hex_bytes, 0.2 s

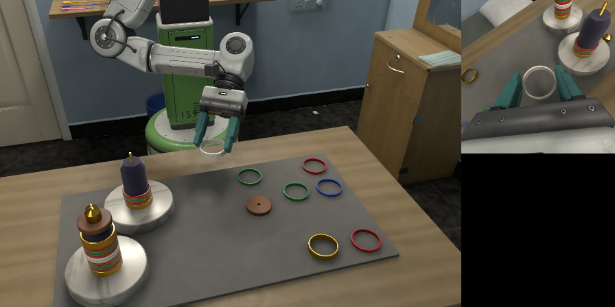R -42 525 767, -24 61 -76, -95 0 31, 58. Base. Camera 669, 0 58 81, 100 1 0

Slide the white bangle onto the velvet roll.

99B99E87981E7FC7EE6E6800800800
